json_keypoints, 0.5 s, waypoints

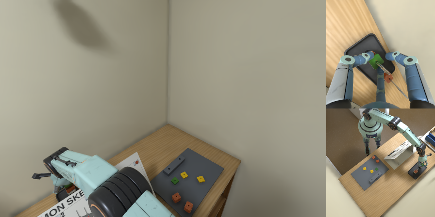R 606 537 110, 40 29 -87, 86 -44 25, 33, tips 0 -26 146, 19 11 145, -22 13 146. Base. Camera 58 191 738, 86 -19 -47, -21 -98 0
{"arm": {"points": [558.4, 502.4, 214.2, 583.3, 548.7, 103.1, 629.0, 525.5, 116.4], "thumb": [0.0, -26.2, 146.3], "index": [18.7, 10.7, 145.1], "middle": [-22.1, 13.2, 146.5]}, "base": [0.0, 0.0, 0.000]}

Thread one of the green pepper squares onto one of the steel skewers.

{"arm": {"points": [558.5, 502.4, 206.3, 590.0, 545.5, 97.2, 622.7, 529.0, 106.7], "thumb": [0.0, -23.2, 145.5], "index": [18.8, 11.0, 145.2], "middle": [-19.9, 9.8, 145.5]}}
